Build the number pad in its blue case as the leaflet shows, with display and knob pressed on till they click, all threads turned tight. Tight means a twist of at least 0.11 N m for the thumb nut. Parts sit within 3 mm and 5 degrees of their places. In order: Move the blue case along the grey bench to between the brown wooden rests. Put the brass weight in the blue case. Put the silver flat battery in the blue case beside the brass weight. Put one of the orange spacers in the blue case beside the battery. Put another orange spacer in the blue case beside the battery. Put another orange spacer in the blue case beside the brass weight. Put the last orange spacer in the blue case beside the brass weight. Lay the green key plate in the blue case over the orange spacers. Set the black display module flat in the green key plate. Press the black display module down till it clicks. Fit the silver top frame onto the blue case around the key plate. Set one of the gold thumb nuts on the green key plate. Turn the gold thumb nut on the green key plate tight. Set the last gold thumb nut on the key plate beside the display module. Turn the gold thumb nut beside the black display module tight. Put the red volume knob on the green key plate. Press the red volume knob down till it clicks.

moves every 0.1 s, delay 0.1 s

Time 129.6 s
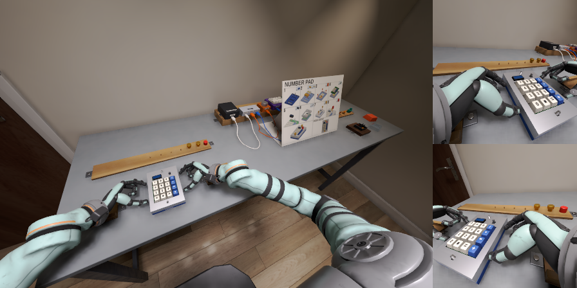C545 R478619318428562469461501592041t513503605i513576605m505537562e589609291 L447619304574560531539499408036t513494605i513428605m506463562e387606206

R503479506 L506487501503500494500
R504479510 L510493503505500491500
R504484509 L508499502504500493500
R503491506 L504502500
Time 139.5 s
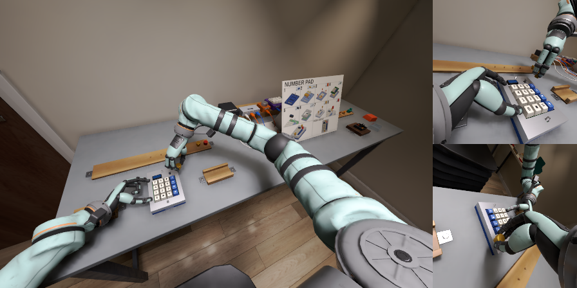C545 R472609322500600501453501412013t513525604i520552606m505551605e548577322 L450618306580550534539500408038t516495605i515427606m506463561e391610204

R495495460499459500500
R495495461499459500500
R496495461499459500500
R497498466499465500500
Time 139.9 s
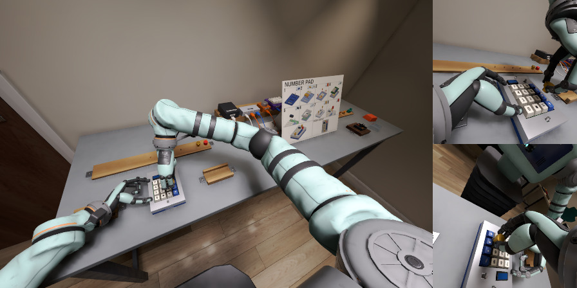C545 R470608305500600500514500401013t513525604i520552606m505551605e534573321 L450618306580550534539500408038t516495605i515427606m506463561e391611204

R498501475500474499500
R499504485500484500500
R500506494
R501505499500499500500
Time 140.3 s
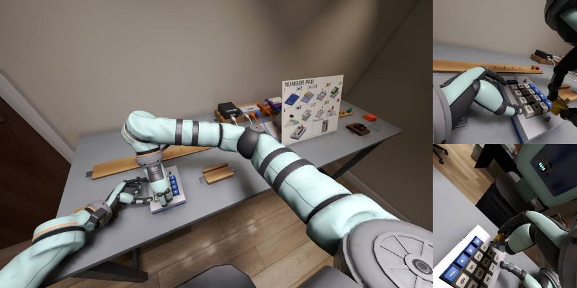C545 R469609297500600500540500408013t513525604i520552606m505551605e528572320 L450618306580549534539500408037t516495605i515427606m506463561e391611205

R501503500
R501502500
hold
hold
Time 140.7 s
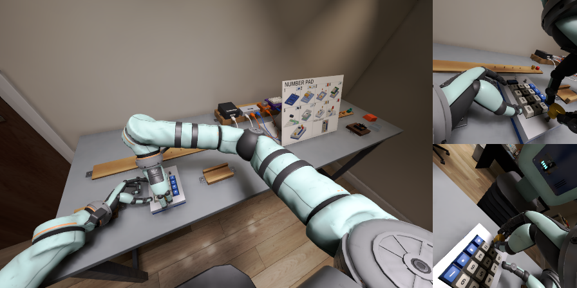C545 R469611297500600500540500408013t513525604i520552606m505551605e528573319 L450618306580550534539500408037t516495605i515427606m506463561e391611205

hold
R501501500
R502504500
R502505500
R501504500
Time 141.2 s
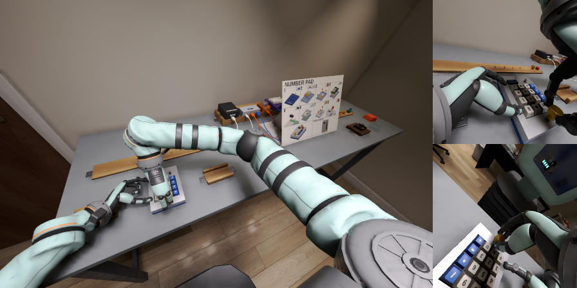C545 R469613297500600500540500408013t513525604i520552606m505551605e528574319 L450618306580550534539500408037t516495605i515427606m506463561e391611205

R500502500
R501501500t501504499m500499500
hold
hold
hold
